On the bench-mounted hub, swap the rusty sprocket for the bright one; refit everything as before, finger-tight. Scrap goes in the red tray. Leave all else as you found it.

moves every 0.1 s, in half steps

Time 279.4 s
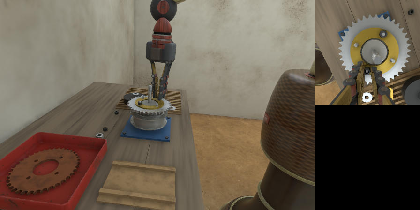C524 R505559406500600500414500551013e580415401

R502502502500610500500
R502502502500610500500
R502502502500610500500
R504502501500602500510
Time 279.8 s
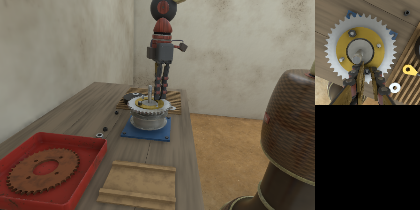C524 R506559406500600500473500596013e580415402

R502502502500568500509
hold
R502502502
hold
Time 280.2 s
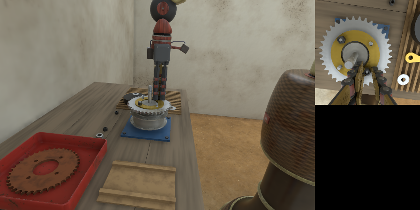C524 R505560406500600500493500600020e579416402

hold
R504494501500492502500
R504494501500452502500
R504496501500408500500
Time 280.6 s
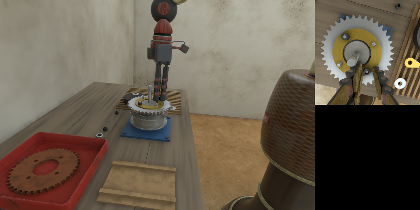C524 R506559407500600500472500596022e580415402

R502496502498382500500
R502498502498376500500
R502496502498374500500
R502496500500374500500
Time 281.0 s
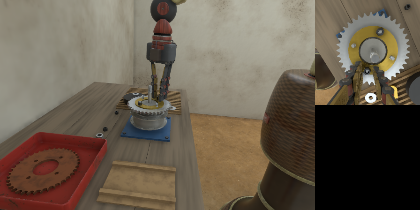C524 R506559407500600500409501541022e580416402

R502496500500374502500
R502496502500374502500
R504496501498376500500
R502496502498376500500
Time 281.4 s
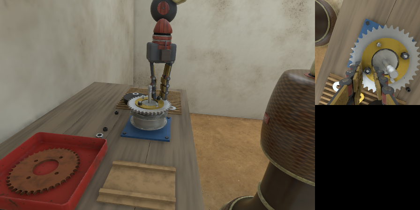C524 R506559406500600500410500457022e580416402

R502496500498376500500
R504492499500382502487
R504492497500422502500
R504494499
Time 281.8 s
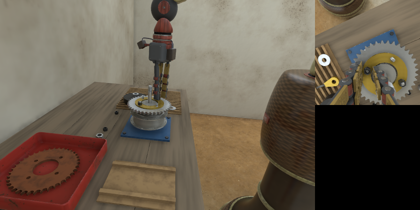C524 R506559406500600500456500410020e580415401

hold
hold
hold
R502498502500508500500
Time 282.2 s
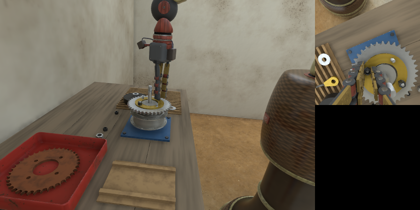C524 R506559406500600500456500410013e580415401

R502498502500548500495
R502498502500592500500
R502498502500620500500
R502498502500624500500
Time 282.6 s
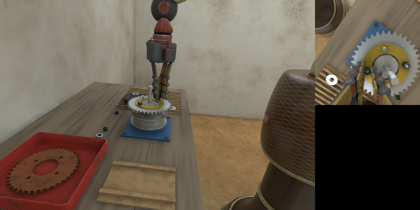C524 R506559406500600500411500454013e580415401

R502498502500626500500
R502498502500626500500
R502498502500626500500
R502498502500624498500
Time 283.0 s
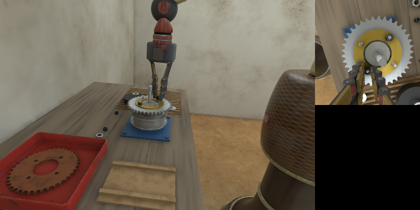C524 R506559406499600500408500539013e580415401

R502498502500624498500
R504498501502624498500
R504498501502626500500
R504498501500618500510
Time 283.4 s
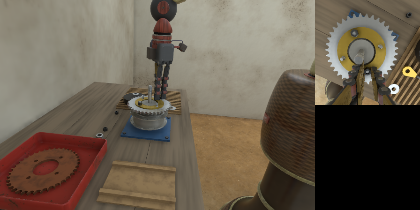C524 R506559406500600500470500595013e580415401

R504498501500578500509
hold
hold
hold
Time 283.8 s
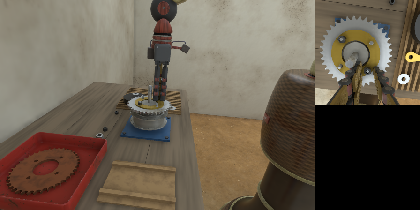C524 R506559406500600500493500600022e580415401

hold
R502496502500492500500
R502496502498454500500
R502496502498412500500
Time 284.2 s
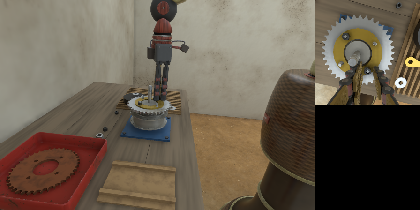C524 R506559406500600500473500596022e580415401

R502496502498386502500
R502496502500380502500
R502496500500380502500
R502496500500380500500
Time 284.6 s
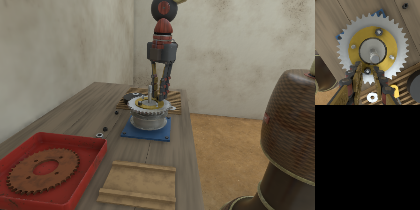C524 R506559406500600500411500546022e580415401

R502496502498380500500
R502496502498380500500
R502496502498380500500
R502496502500386502486
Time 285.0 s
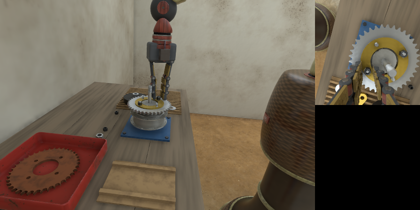C524 R506559406500600500407500465022e580415402

R502496502500426502500
R504496501500470500500
hold
R502498502500500500500
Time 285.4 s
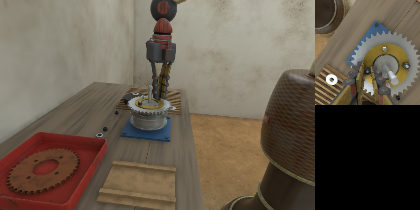C524 R506559406500600500417500444014e580415401

hold
R502498502500508500500
R502498502500546500500
R502498502500590500500
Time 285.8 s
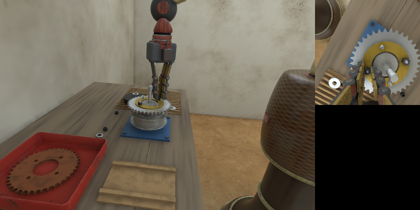C524 R506559406500600500408500462013e580415401

R502498502500614500500
R502498502500620500500
R502498502502620500500
R502498502502620500500
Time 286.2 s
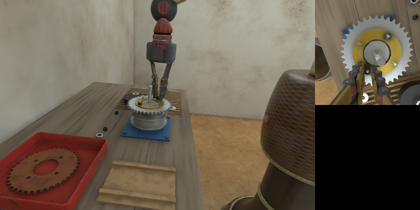C524 R506559406500600500410500543013e580415401

R504498501500620500500
R504498501500620500500
R504498501500620500500
R504498501500612500510
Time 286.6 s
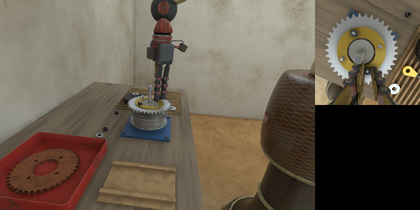C524 R506559406500600500471500596013e580415401

R504498501500574500509
hold
R504498501500506500500
hold
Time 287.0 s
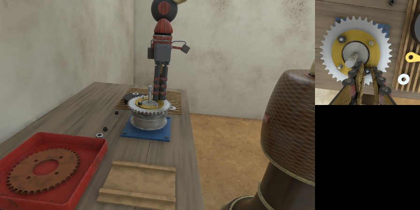C524 R506559406500600500494500600018e580415401

R502496500
R500494500500492500500
R500496500500452500500
R502496502500410500500
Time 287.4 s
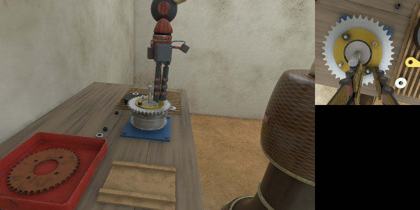C524 R506559406500600500473500596022e580415401

R502496502498386500500
R502496502498380500500
R502496502498380500500
R502496502500380502500
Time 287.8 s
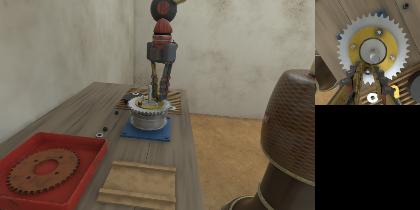C524 R506559406500600500411500546022e580416402

R502496502500380502500
R504496501500380500500
R502496502498380500500
R502498502498388500487
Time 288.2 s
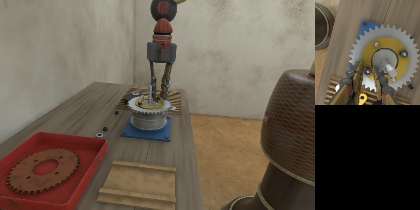C524 R506559406500600500407500464022e580416401

R502498502500426500500
R504496499500468500500
R502496500
R502496502
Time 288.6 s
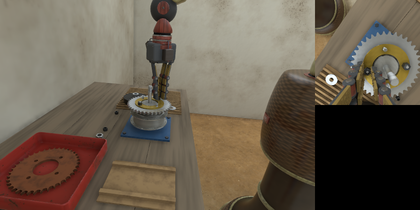C524 R506559406500600500417500444014e580416401

hold
hold
R502496502500500502495
hold
hold
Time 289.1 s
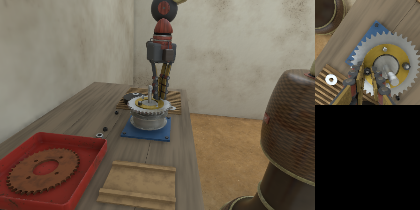C524 R506559406500600500417500444013e580415401

hold
hold
hold
hold
R502496502500548500500
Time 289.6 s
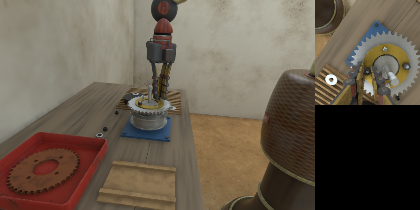C524 R506559406500600500416500445013e580415401

R502496502500594500500
R502496502500618500500
R502496502500618500500
R502496502500620498500
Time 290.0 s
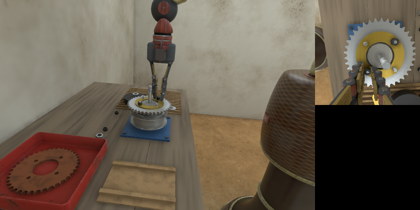C524 R506559406499600500403500523013e580415401

R502496502500620498500
R504496501502620498500
R504496501502620500500
R504496501500620500500
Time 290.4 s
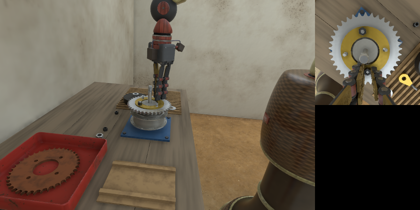C524 R505559406500600500452500588013e580416401

R504496501500614500510
R504496501500574500509
R504496501500530500500
hold
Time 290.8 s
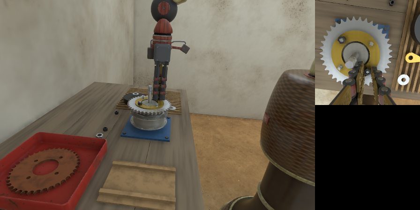C524 R506559406500600500493500600016e580415401

hold
hold
R502498502500492500500
R502498502500452500500
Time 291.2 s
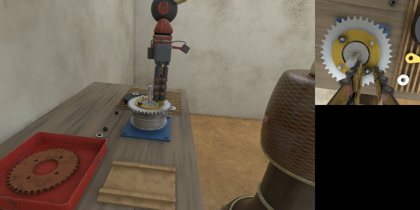C524 R506559406500600500489500599022e580415401

R502496500500408500500
R502496500498380500500
R502496502498376500500
R502496502498374500500
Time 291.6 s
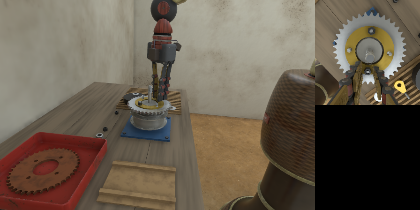C524 R506559406500600500420500560022e580416402

R502496502500374500500
R502496502500374502500
R502498502500376502500
R504496501498376500500
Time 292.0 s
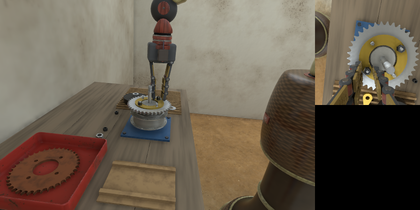C524 R506559406500600500403500478022e580416401

R504496499498374500500
R502496500498374500500
R502498500500384502486
R502496500500424502500
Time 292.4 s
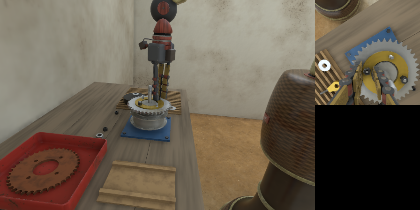C524 R506559406500600500451500413022e580416401

R502496500500468500500
hold
hold
hold
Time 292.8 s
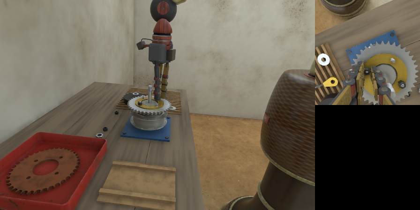C524 R506559406500600500456500410013e580416401

hold
hold
R502496500500508500500
R502496502500548500500
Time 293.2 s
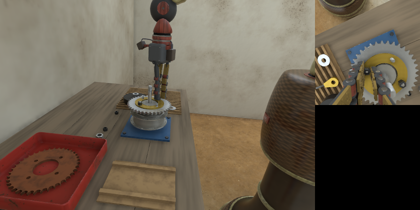C524 R506559406501600500452501412013e580416401

R502496502500592500500
R500496502500620502500
R502496502500626500500
R502496502500626500500
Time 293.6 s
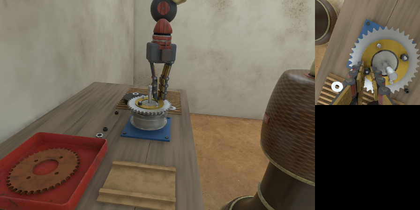C524 R505559406500600500403500475013e580416401

R502496502500624500500
R502496502502624500500
R502496502502626500500
R502496502500626500500
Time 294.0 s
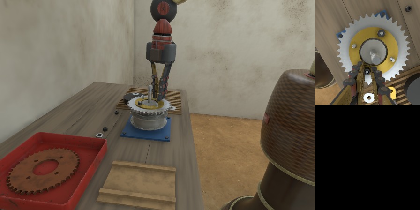C524 R505559406500600501418499558013e580416401

R505496503500626500500
R504496501500626500500
R504496501500618500510
R504496501500576500509
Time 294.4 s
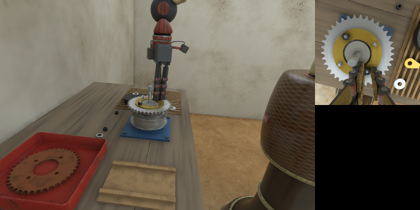C524 R506559406500600500488500599013e580416401

R504496501500532500500
hold
hold
hold
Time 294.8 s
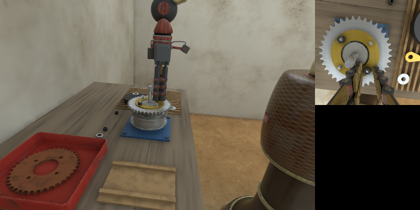C524 R506559406500600500494500600022e580416401

R500498502498490500500
R500498502498450500500
R502496502500406500500
R504496501500382500500
